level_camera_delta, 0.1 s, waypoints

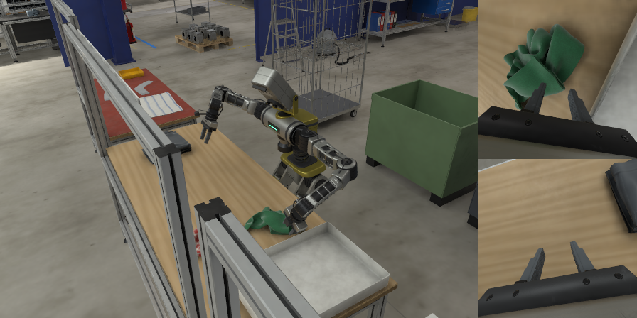R -252 967 1861, -37 91 -19, -45 0 89, 50. L 154 1122 1272, -23 87 44, 40 50 -77, 44. Base. Camera 1977, -3 51 86, 100 6 0

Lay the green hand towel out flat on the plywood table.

R500500500500501500499 L500520498500500500500 B500500500
